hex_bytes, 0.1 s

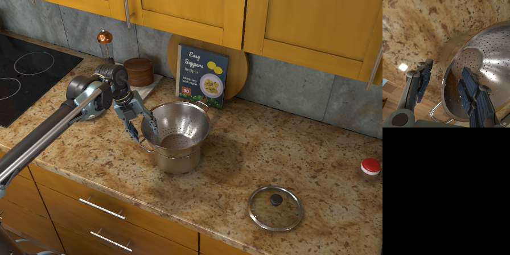R -175 1026 1032, 31 95 3, 94 -31 13, 60. Camera 1182, -1 70 71, 100 1 0

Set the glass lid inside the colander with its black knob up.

7D48307308008008007F4
